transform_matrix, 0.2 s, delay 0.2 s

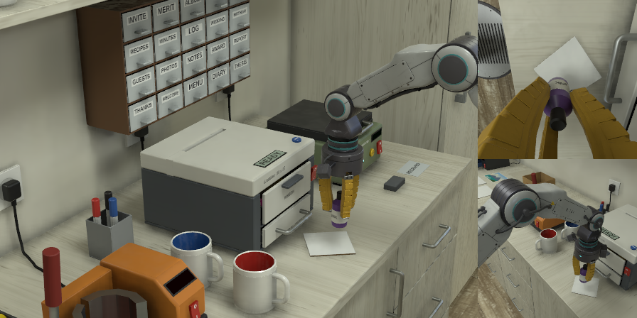R 576 -21 948, 0 0 -100, 96 26 0, 30. Camera -85 1383 1731, 50 -77 -39, -84 -54 -1
matrix: -0.263 0.965 -0.004 0.576 0.965 0.263 0.000 -0.021 0.001 -0.004 -1.000 0.948; gripper: 0.030

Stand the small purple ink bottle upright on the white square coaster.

matrix: -0.264 0.965 -0.004 0.575 0.965 0.264 -0.001 -0.018 0.000 -0.004 -1.000 0.917; gripper: 0.003
